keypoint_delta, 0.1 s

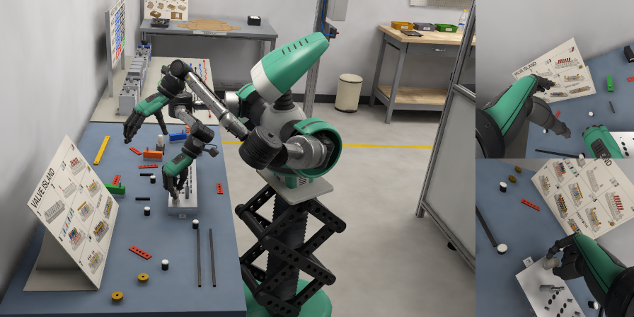R -151 823 1400, 0 100 -1, -81 -1 -58, 0, tips 1 36 124, 29 56 124, 6 45 69, -10 42 62, -22 41 56. L -238 595 1361, 0 100 0, 91 0 42, 96, tips 15 12 123, 21 -106 124, 4 -106 125, -13 -107 122, -28 -104 102. Base. Camera 897, 3 44 90, 100 -7 0

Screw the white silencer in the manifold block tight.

R500500500503500503496500497t513515497i492485495m500500499r500500499l500500500
